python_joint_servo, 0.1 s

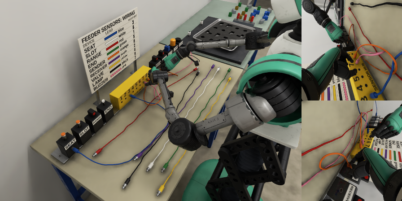R joints 39 43 -52 81 74 -34 -90, 599 -199 61, 71 -12 -69, 3 99 -14, 3, tips 15 34 124, 16 58 126, 7 45 63, -10 43 56, -22 42 51. L joints 42 24 -56 86 45 -39 -60, 576 -6 100, 71 2 -71, 0 100 3, 12, tips 15 -27 124, 16 -66 125, 6 -43 74, -10 -40 66, -22 -39 59. Torso joints 386. Base. Camera 55 764 840, 40 -61 -69, -84 -55 -1
right.servo_j([0.685, 0.757, -0.907, 1.412, 1.285, -0.598, -1.570])
right.gripper.move(0.003)
right.move_thumb(0.015, 0.034, 0.124)
right.move_index(0.016, 0.058, 0.126)
right.move_middle(0.007, 0.045, 0.063)
right.move_ring(-0.010, 0.043, 0.056)
right.move_little(-0.022, 0.042, 0.051)
left.servo_j([0.726, 0.420, -0.973, 1.502, 0.784, -0.685, -1.039])
left.gripper.move(0.012)
left.move_thumb(0.015, -0.027, 0.124)
left.move_index(0.016, -0.066, 0.125)
left.move_middle(0.006, -0.043, 0.074)
left.move_ring(-0.010, -0.040, 0.066)
left.move_little(-0.022, -0.039, 0.059)
torso.move(0.386)
base.move(0.000, 0.000, 0.000)

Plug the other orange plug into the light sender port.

right.servo_j([0.686, 0.755, -0.907, 1.408, 1.287, -0.597, -1.574])
right.gripper.move(0.000)
right.move_thumb(0.016, 0.044, 0.121)
right.move_index(0.017, 0.050, 0.123)
right.move_ring(-0.010, 0.043, 0.055)
right.move_little(-0.021, 0.041, 0.051)
left.servo_j([0.727, 0.420, -0.974, 1.500, 0.785, -0.684, -1.040])
left.gripper.move(0.013)
left.move_index(0.015, -0.066, 0.125)
left.move_middle(0.006, -0.043, 0.073)
left.move_ring(-0.010, -0.040, 0.065)
left.move_little(-0.021, -0.039, 0.059)
